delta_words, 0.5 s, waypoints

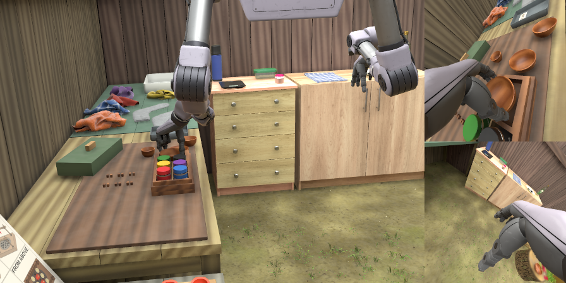R 555 356 1682, 0 100 0, 4 0 100, 96, tips 15 -12 123, 26 105 124, 5 106 125, -16 106 122, -40 102 103. L -170 523 1501, -3 100 -2, 77 1 -64, 80, tips 14 -1 125, 25 -96 125, 5 -96 126, -12 -42 56, -28 -40 51. Base. Camera 600, -2 31 95, 100 5 0

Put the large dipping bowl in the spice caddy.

R right 0t500500500 L down 5 open 1t499500500i500499500m500499500r500501501l500500500 B500500500
